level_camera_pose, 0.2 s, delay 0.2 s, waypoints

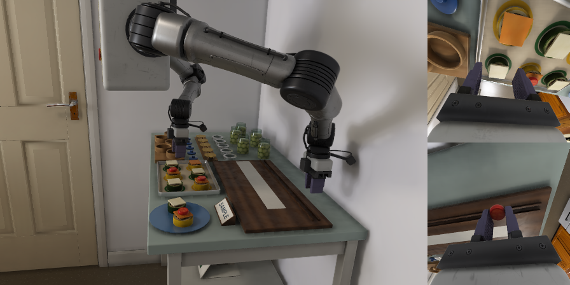R 330 418 938, 0 100 0, 16 0 -99, 26. L -123 420 1235, -4 100 -2, 28 0 -96, 60. Base. Camera 495, 1 29 96, 100 -4 0
R582605484500600500516500401026 L469605559496600498528500404060 B500500500

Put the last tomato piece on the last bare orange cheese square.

R571604494500600499516499401025 L474602563495600498528500404060
